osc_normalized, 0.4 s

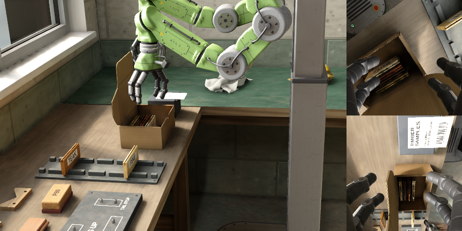R 467 -121 232, 0 24 -97, -100 0 0, 75, tips 18 -49 147, 18 42 147, -18 42 147, -18 -42 147. L 403 159 184, 6 7 -100, 56 83 9, 86, tips 18 57 147, 18 -46 147, -18 -48 146, -18 48 147. Base. Camera -35 1810 745, 20 -92 -35, -98 -19 -5

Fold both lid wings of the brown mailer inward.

[0.067, 0.099, 0.010, -0.045, -0.006, 0.001, 0.22, 0.000, 0.079, 0.000, 0.000, -0.045, 0.000, 0.000, -0.045, 0.000, 0.000, 0.045, 0.000, 0.080, 0.260, 0.167, 0.018, 0.046, -0.627, 0.13, 0.000, -0.080, -0.001, 0.000, 0.068, 0.000, 0.000, 0.088, 0.000, 0.000, -0.085, 0.000, 0.000, 0.000, 0.000]
